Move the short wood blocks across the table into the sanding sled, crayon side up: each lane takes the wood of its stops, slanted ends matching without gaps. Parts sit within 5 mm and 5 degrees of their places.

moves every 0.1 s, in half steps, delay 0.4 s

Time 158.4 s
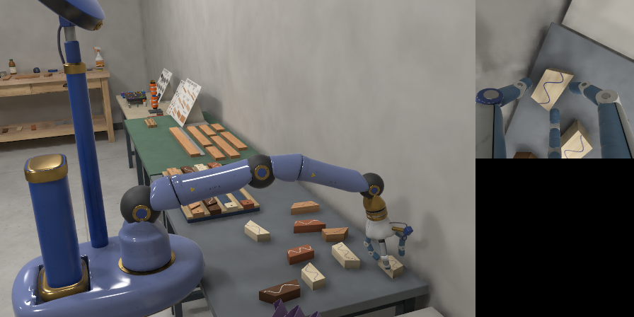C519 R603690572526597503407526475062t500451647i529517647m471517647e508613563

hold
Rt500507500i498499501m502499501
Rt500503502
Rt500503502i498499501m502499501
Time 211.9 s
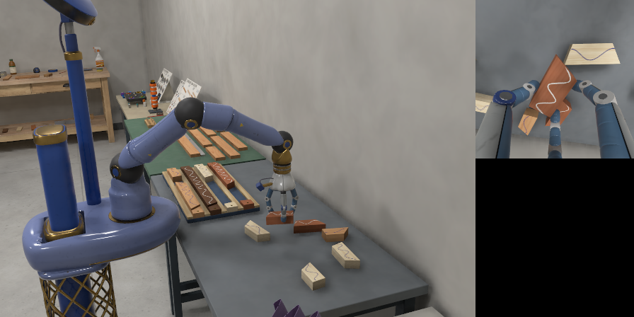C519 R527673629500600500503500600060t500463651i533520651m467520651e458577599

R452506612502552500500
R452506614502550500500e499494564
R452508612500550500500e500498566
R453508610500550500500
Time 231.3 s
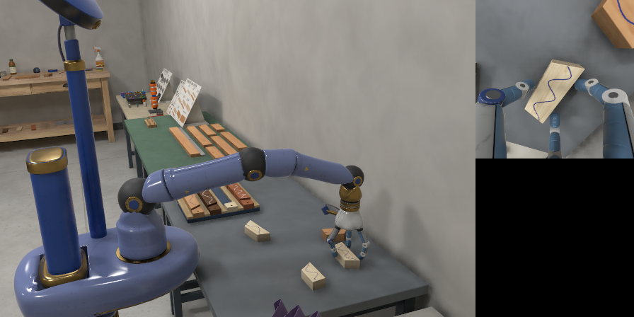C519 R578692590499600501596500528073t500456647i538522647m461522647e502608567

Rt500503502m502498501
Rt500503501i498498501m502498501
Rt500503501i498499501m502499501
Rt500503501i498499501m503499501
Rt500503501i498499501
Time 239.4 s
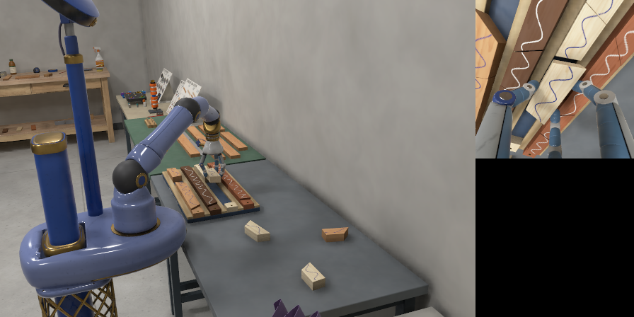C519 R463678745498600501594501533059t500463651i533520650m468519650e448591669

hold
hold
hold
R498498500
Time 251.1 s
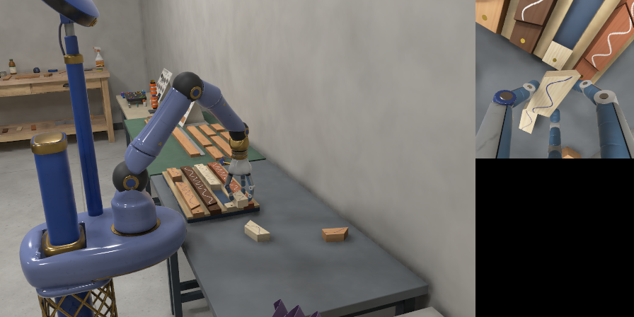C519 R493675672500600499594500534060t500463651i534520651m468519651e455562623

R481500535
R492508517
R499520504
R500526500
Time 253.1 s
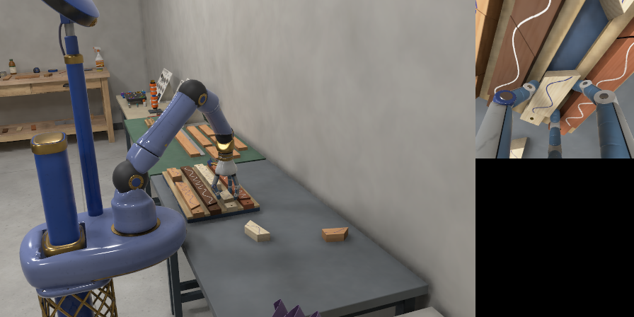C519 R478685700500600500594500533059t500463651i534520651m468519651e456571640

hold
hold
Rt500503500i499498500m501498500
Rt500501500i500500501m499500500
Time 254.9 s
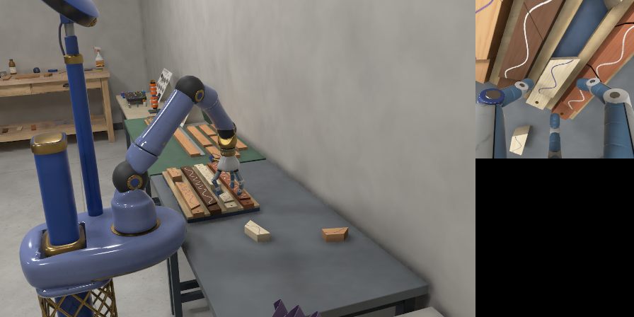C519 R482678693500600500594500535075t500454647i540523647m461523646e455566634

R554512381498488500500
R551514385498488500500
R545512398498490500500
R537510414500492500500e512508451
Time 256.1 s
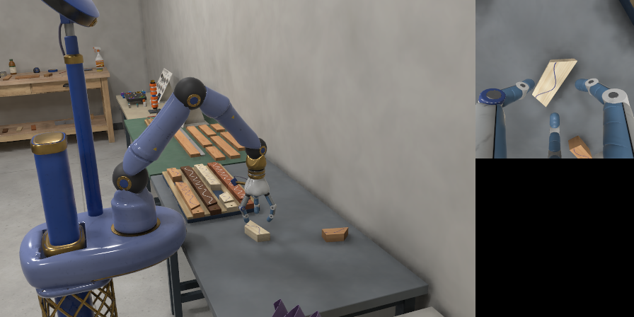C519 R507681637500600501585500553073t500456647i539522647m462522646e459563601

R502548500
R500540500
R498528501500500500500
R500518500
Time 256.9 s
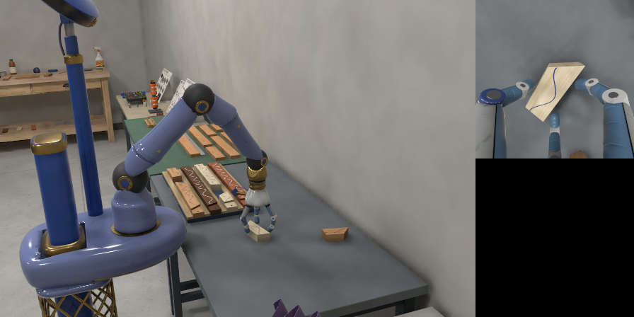C519 R507691637499600501584500554073t500456647i539522647m462522646e465568602

Rt500503501i498499501
Rt500503501i498499501m502499501
Rt500503501i498499501m502499501
Rt500503501m502499501
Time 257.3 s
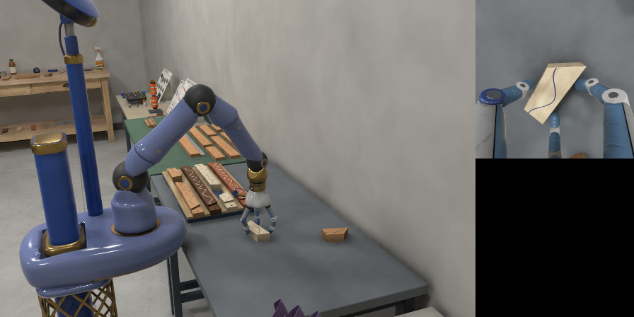C519 R507692637499600501584500554072t500456647i539522647m462522647e466569603

Rt500503501i498499501m502499501
Rt500504501i498499501m502499501
Rt500504501i498499501m502499501
Rt500504501i497498501m502499501
Rt500505501m502498501
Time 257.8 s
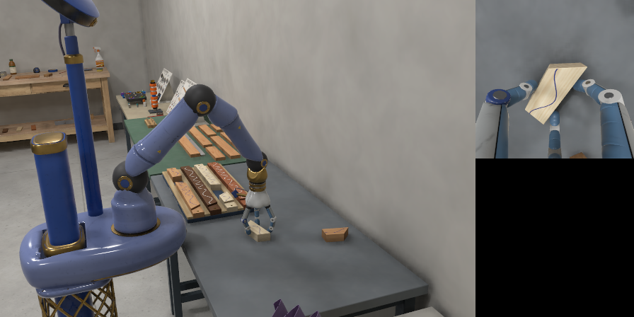C519 R507692637499600501584500554065t500460649i536521648m465520648e466569603

Rt500506500i497497501m502498501
Ri497496500m502498501
R500500500m503497500
R500490500
R500476500i498497500m502497500
R500456500i499497500
R500440500500498500500
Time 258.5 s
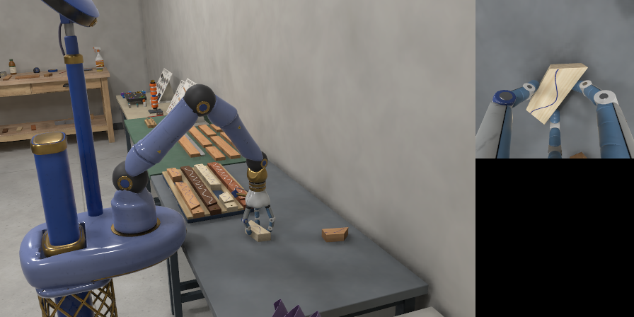C519 R507692637499600501584500554060t500463651i533520651m467520651e465568603

R496438509500492500500
R489444520500480500500
R480456538500460500500
R472470557500442500500
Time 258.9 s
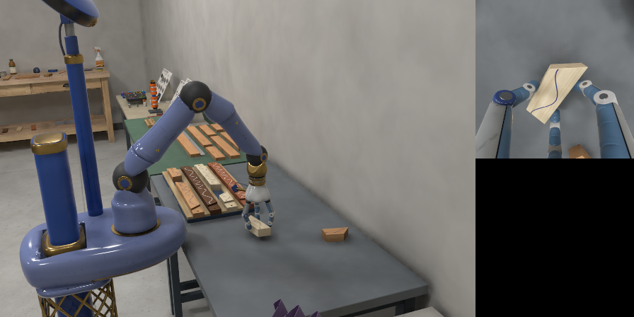C519 R507687637500600501584500554060t500463651i533520651m467520651e463566602

R466484574500426502500e506504510
R461490583500416502500e515510514
R461494585500414500500e518512519
R458498587500414500500
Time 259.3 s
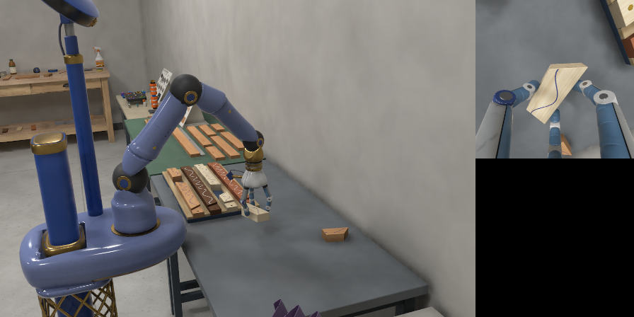C519 R505675641500600501574500567060t500463651i533520651m467520651e456561602

R457500584502414500500
R458500587502414500500
R458502587502414500500
R459504585500414500500
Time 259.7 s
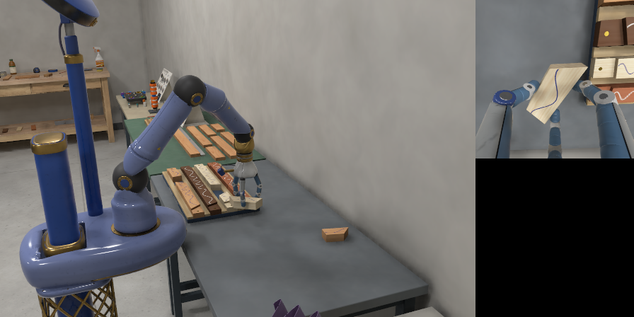C519 R497673658500600500524500597060t500463651i533520651m467520651e458562605

R458506587500412500500
R456508586502414500500e530542546
R456510586502414500500e529546550
R459510583500414498500e521546557
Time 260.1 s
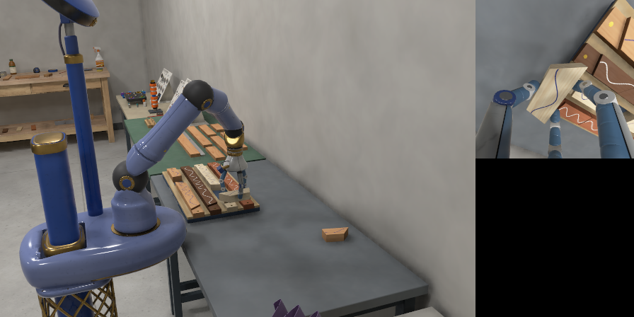C519 R487673679499600500453500588060t500463651i533520651m467520651e463567612

R459508585500412498500e516548561
R457506584502414500500
R463504575502426500500
R471504561500438498500
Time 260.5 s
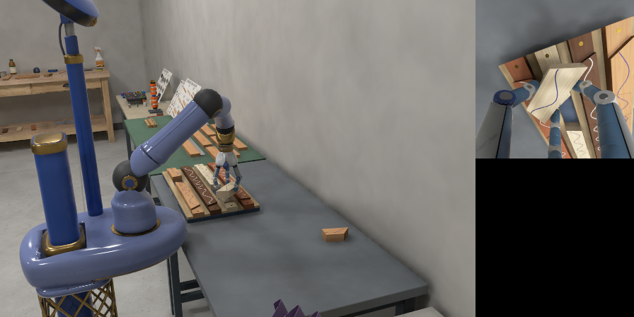C519 R478675697499600500409500542060t500463651i533520651m467520651e470576623

R477502542500456498500
R486500523502474500500
R493498511502488500500
hold
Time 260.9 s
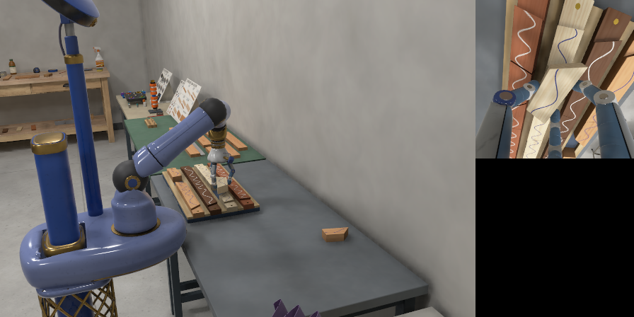C519 R470676713499600500401499490060t500463651i533520651m467520651e472586636

hold
hold
R499504498
R495512497500500502500
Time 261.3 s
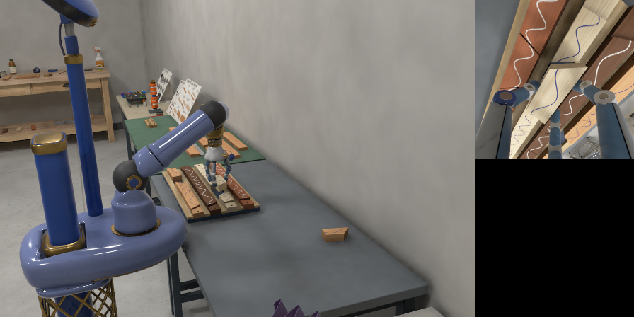C519 R467676719500600500406500467060t500463651i533520651m467520651e471589641

R495520497
R498524500
R500522500
R502518500
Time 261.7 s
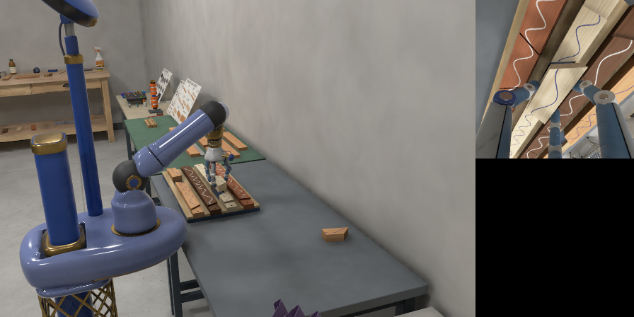C519 R467677719500600500406500467060t500463651i533520651m467520651e471589641

R504512501
R504508501
hold
hold
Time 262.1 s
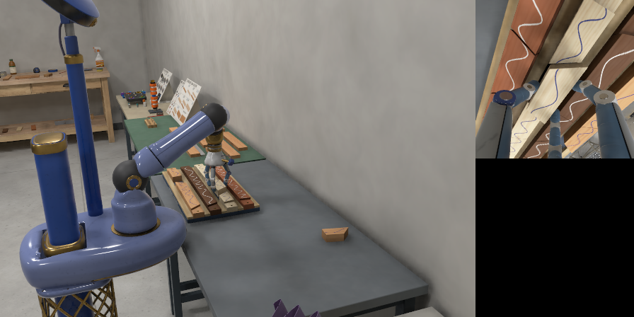C519 R466682719499600500406499467060t500463651i533520651m467520651e472591642

R500498500
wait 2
R500500502
hold
R500506502
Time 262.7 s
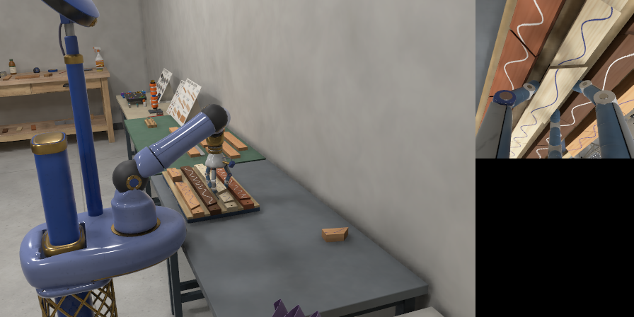C519 R467684719499600500406499467060t500463651i533520651m467520651e473592643

R500512500
R500516500
R500514500
R500508500
hold
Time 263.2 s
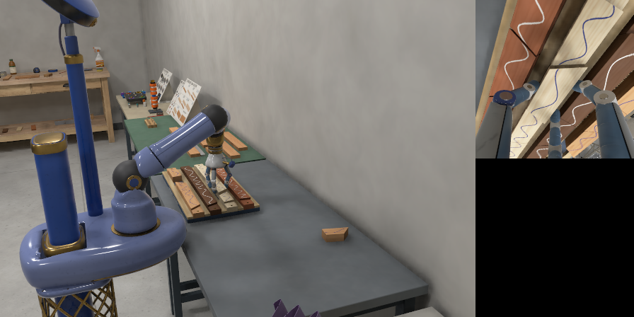C519 R467684720499600500406499467060t500463651i533520651m467520651e473593643

hold
Rt500503500i499498500m501498500
Rt500499500i500499500m501500500
Ri501500500m499500500
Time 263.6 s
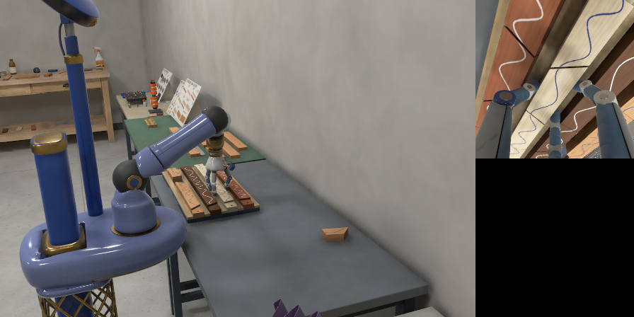C519 R467687720499600500406499467060t500463651i533520651m467520651e473594644

R499498498t500498500i502501500m498501500
R499492498t500498499i503501499m497501499
R498484500t500497499i503502499m497502499
R498476500t500497498i503501498m497501498e502494492
R500472498500502502500t500496497i503502497m496501497
R511470490500506500500t500495497i505502497m495502497
R523470481500512500500t500497498i502501498m497501498
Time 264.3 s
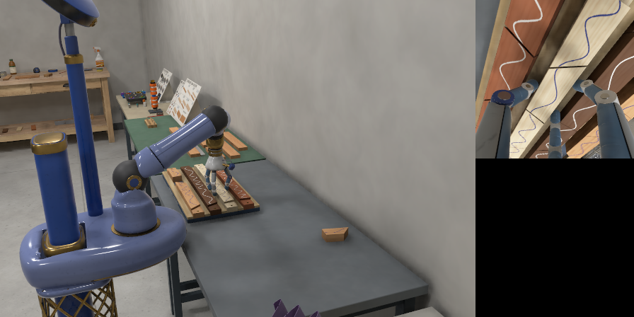C519 R467686719499600500406499467065t500460651i535521650m465521651e473594644

R542476461500522500500t500499499i500500499m499500499
R565484444500532500500
R583490428500540498500t500501500i499499500m501499500
R594494418499546498500
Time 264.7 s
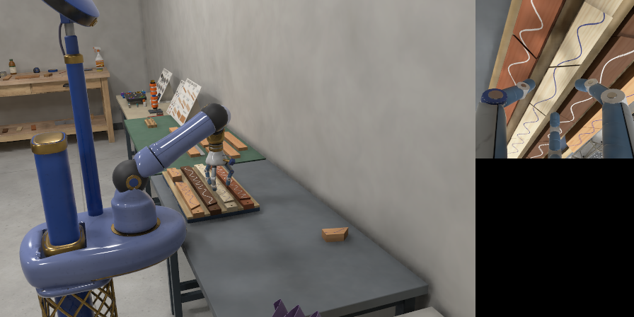C519 R468680718499600500405499470074t500455647i539523647m461523647e473591642

R597496414499550498500e515490432
R599498415500550498500e514494435
R599500415500548498500e508494442
R599500415500548498500e506498448
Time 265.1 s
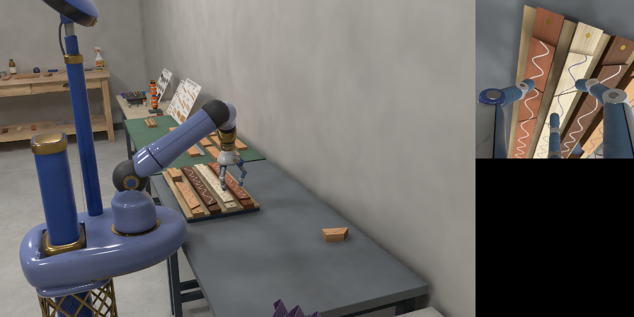C519 R483677705500600501400500495073t500455647i539522647m461522647e475586631

R597500414500548498500e507502452
R597502414500548498500e508506459
R596504416501548496500e509512463
R596506416501548496500e512518468
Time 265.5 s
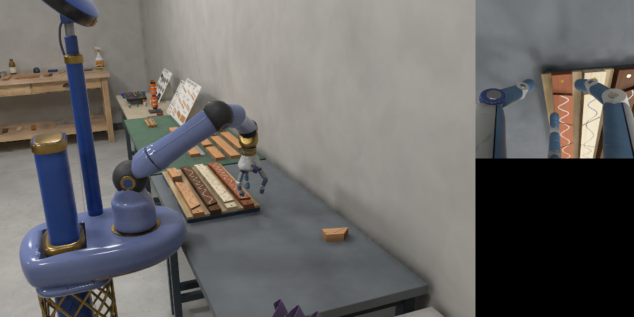C519 R505677687501600501405501532072t500456647i538522647m462522647e477584617

R597508414501548496500e514522475
R599508415501550496500e515528479
R597508414500550498500e518536484
R597508414501548496500e522542487
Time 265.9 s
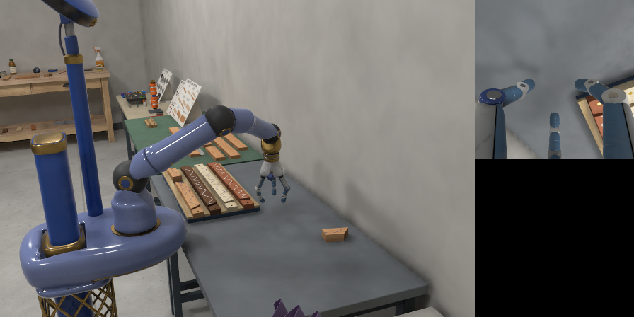C519 R526677669503600501423501563072t500456647i538522647m462522647e479586607

R599508415501548496500
R596506418503548497500
R585504428503542497500
R572504441501534496500
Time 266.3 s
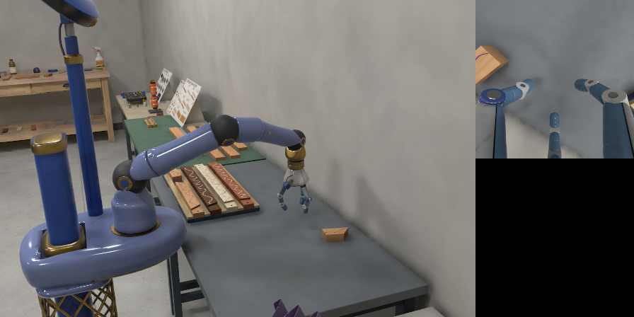C519 R547679650504600501451501587072t500456647i538522647m462522647e483592602

R549502460499524496500
R528500478499516498500
R513500491
hold
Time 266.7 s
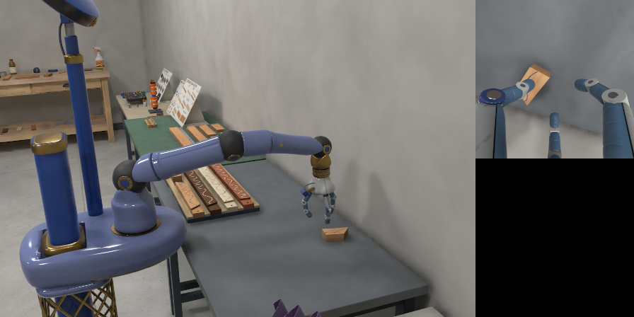C519 R565680635505600502479499598072t500456647i538522647m462522647e487605602

hold
hold
hold
hold
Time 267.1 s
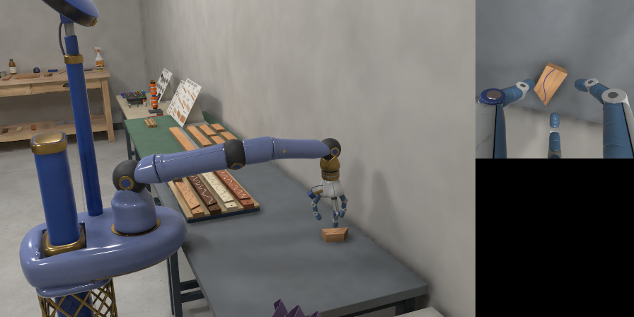C519 R572681629506600501492500600072t500456647i538522647m462522647e490613607

R502498500
hold
R501500502
R500500502
hold
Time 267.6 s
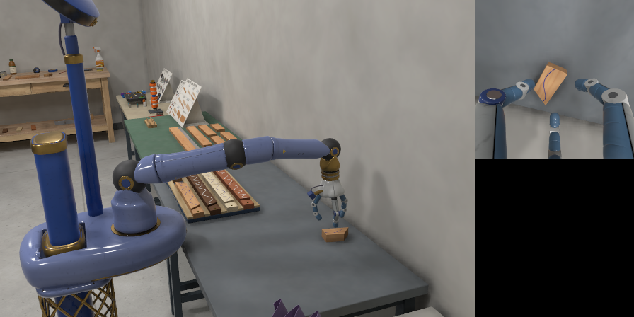C519 R572681629506600501492500600072t500456647i538522647m462522647e490613607

hold
Rt500496500i495497500m505498500
hold
Rm505497500
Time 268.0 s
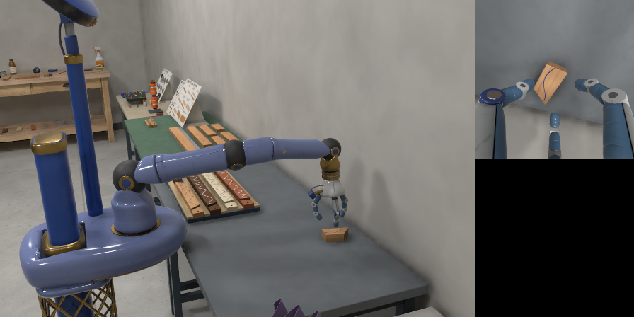C519 R572681629506600501491500600072t500456647i538522647m462522647e490614608

Ri496498500m505497500
Ri496498500m504497500
Ri496498500m503498500
Rt500499500
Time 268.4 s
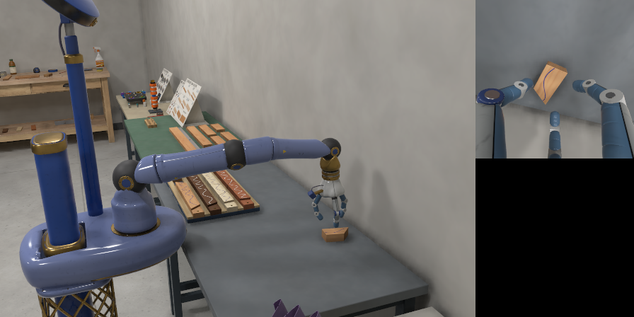C519 R572681629506600501492500600069t500453647i534520647m465520647e490614608

hold
hold
R500522500500500498500
R500544502
R501548502
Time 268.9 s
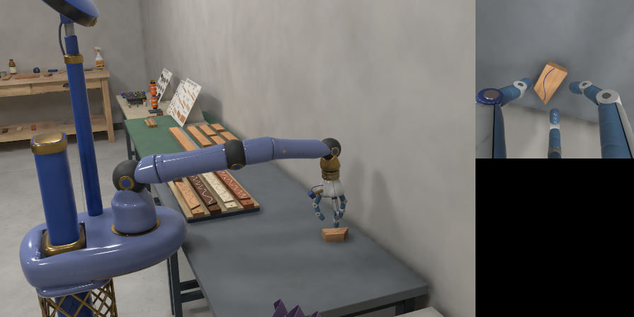C519 R572681629506600501491500600062t500452647i530517647m470517647e490614608

R501540502
R500528500
R500518500
R500508500
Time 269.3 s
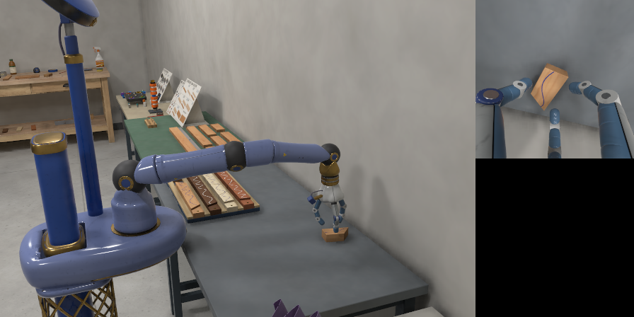C519 R572687629507600501491500600062t500451647i529517647m470517647e490615607

hold
hold
hold
hold
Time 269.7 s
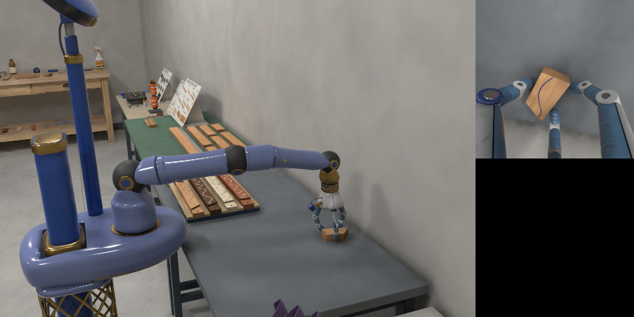C519 R572692629507600501492500600062t500451647i529517647m470517647e490618607

Rt500507500i498498501m503499501
Rt500503502
Rt500503502i498499501
Rt500503502i497499501m502498501
Rt500504501m502498501
Rt500505501i498499501m502498501
Rt500505501i498498501m503499501
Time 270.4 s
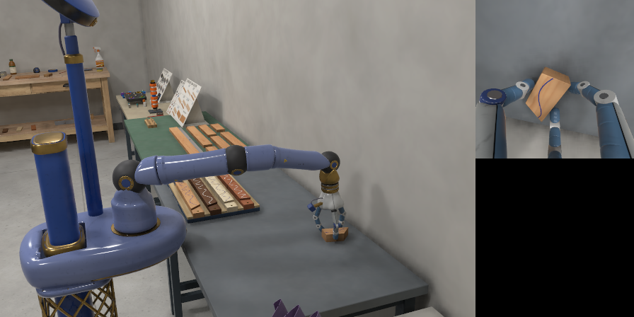C519 R572692629507600501492500600057t500455648i528516648m472516648e490618607

Rt500506501
Rt500507500m503498501
Ri497497500m503497500
Ri497496500
hold
R500500500i499497499m501497499
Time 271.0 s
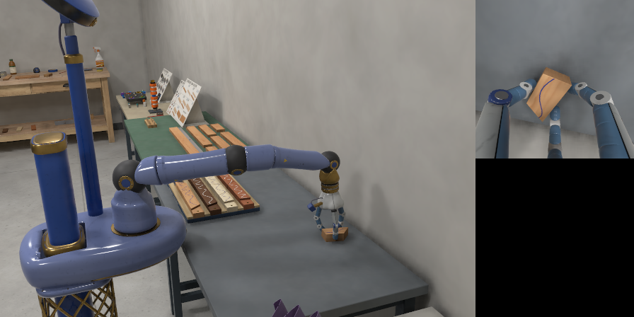C519 R572692629507600501492500600051t500459651i526515650m475516650e490618607

R500490500
R500476500
R500454500
R498440501
R490438508502502500500
R477440519502506500500
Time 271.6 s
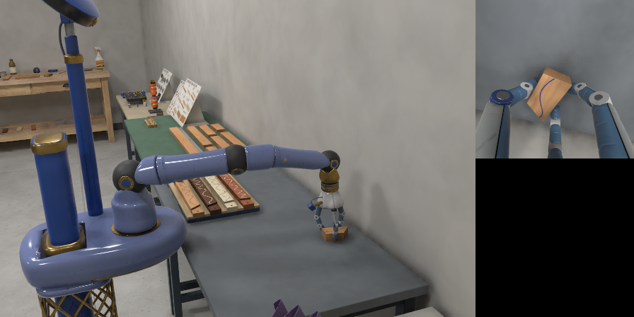C519 R572691630507600501491500600050t500459651i525515650m476515650e490618607

R456454539500512500500
R435470554500518502500e476428480
R415482570500522502500
R405488580501524502500
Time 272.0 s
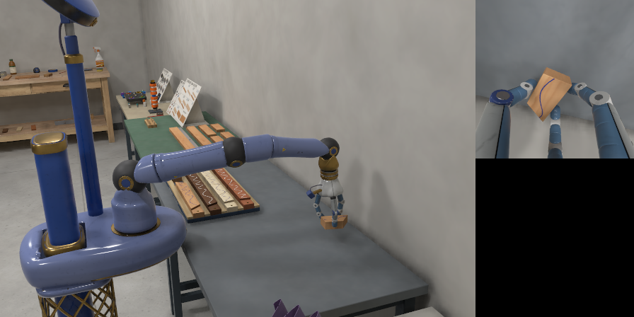C519 R572681630507600501492499600050t500459651i525515650m476515650e489611606

R401494585501524502500
R401496587501526502500
R401498585501526502500
R401498585501526502500
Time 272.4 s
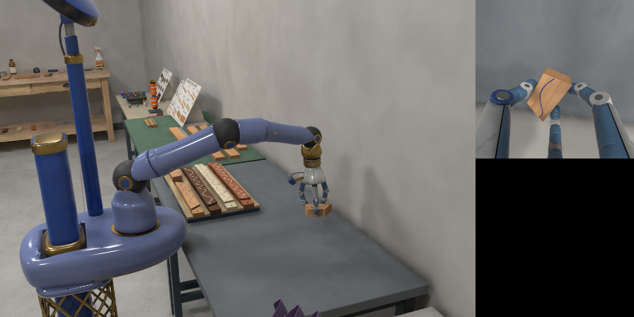C519 R556673643507600500507500600050t500459651i525515650m476515650e484595603

R401498585500526502500e474470541
R401500587500526502500e475476543
R403500586501524502500e473478551
R403498586501524502500e472480555
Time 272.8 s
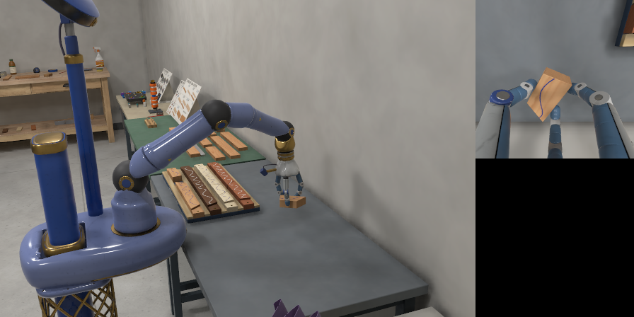C519 R535673661507600499525499597050t500459651i525515650m476515650e476582608

R401500585500526502500
R401500587500526502500
R401502587502526500500
R402504583502524500500
